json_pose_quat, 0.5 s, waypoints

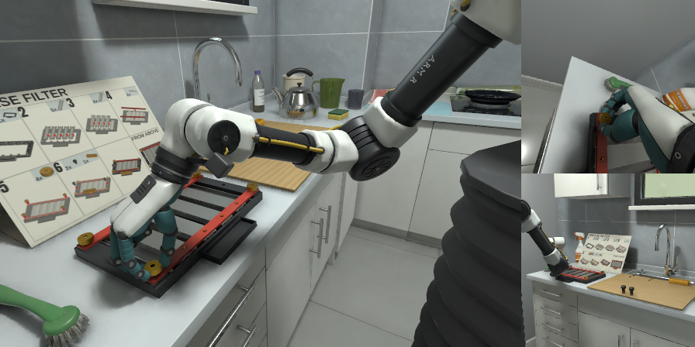R 476 -342 47, -1 0 -100, 97 24 -1, 17, tips 15 32 124, 24 63 125, 6 63 125, -10 43 56, -22 42 51. Base. Camera 457 42 359, -35 -83 -43, -92 40 -2
{"arm": {"position": [0.476, -0.342, 0.047], "rotation": [0.003, -0.616, -0.788, 0.002], "gripper": 0.017, "thumb": [0.015, 0.032, 0.124], "index": [0.024, 0.063, 0.125], "middle": [0.006, 0.063, 0.125], "ring": [-0.010, 0.043, 0.056], "little": [-0.022, 0.042, 0.051]}, "base": [0.000, 0.000, 0.000]}

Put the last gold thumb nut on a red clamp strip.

{"arm": {"position": [0.476, -0.341, 0.047], "rotation": [0.003, -0.938, -0.345, 0.004], "gripper": 0.002, "thumb": [0.017, 0.047, 0.119], "index": [0.022, 0.055, 0.123], "middle": [0.006, 0.056, 0.122], "little": [-0.021, 0.041, 0.052]}}
